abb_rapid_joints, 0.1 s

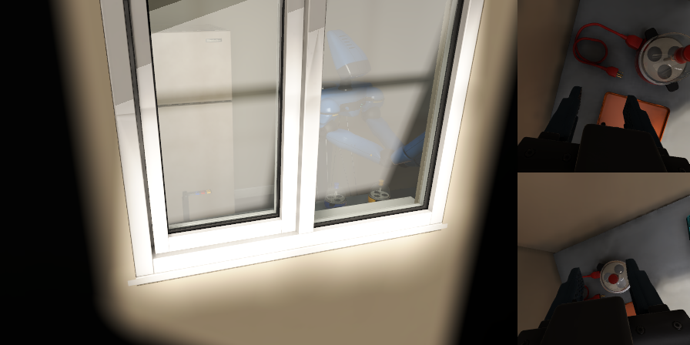R joints -10 70 68 -20 -109 37, 773 -168 348, 48 -24 -85, -60 -79 -11, 56. L joints -17 55 74 -1 -106 -4, 724 16 200, 37 -10 -93, -35 -93 -4, 56. Torso joints 535. Base. Camera 1432 -2022 1094, -66 64 -39, 69 72 0
T_ROB_R: MoveAbsJ [-9.8,69.8,67.6,-19.6,-109.4,37.4], vmax, fine, tool0;
T_ROB_R: g_MoveTo 56.4;
T_ROB_L: MoveAbsJ [-17.5,54.6,73.8,-0.8,-106.1,-4.0], vmax, fine, tool0;
T_ROB_L: g_MoveTo 56.0;
Set_torso [535.4];
Set_base [0.0,0.0,0.0];

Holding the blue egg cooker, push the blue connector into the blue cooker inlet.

T_ROB_R: MoveAbsJ [-9.3,69.5,68.6,-19.2,-109.8,37.1], vmax, fine, tool0;
T_ROB_L: MoveAbsJ [-18.0,54.7,73.8,-1.2,-106.2,-3.8], vmax, fine, tool0;
Set_base [-4.0,-8.4,-0.7];
